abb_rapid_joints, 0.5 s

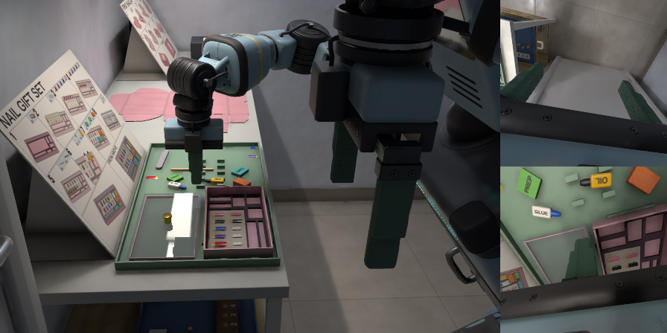R joints 152 47 -111 96 -73 86 136, 554 -280 61, 0 0 -100, -100 2 0, 0. L joints 27 141 47 99 146 -102 42, 387 261 333, 0 0 -100, 0 100 0, 110. Torso joints 250. Base. Camera 494 582 536, -5 -88 -46, -100 5 2
T_ROB_R: MoveAbsJ [151.6,47.5,-111.0,96.3,-73.4,86.4,136.3], vmax, fine, tool0;
T_ROB_R: g_MoveTo 0.0;
T_ROB_L: MoveAbsJ [26.8,140.7,46.6,98.9,145.6,-102.4,42.0], vmax, fine, tool0;
T_ROB_L: g_MoveTo 110.0;
Set_torso [249.5];
Set_base [0.0,0.0,0.0];

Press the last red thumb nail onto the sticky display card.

T_ROB_R: MoveAbsJ [143.7,39.6,-111.8,61.6,-73.6,87.1,112.3], vmax, fine, tool0;
T_ROB_R: g_MoveTo 0.1;
T_ROB_L: MoveAbsJ [26.8,140.7,46.6,99.0,145.6,-102.3,42.0], vmax, fine, tool0;
Set_base [0.1,0.0,0.0];
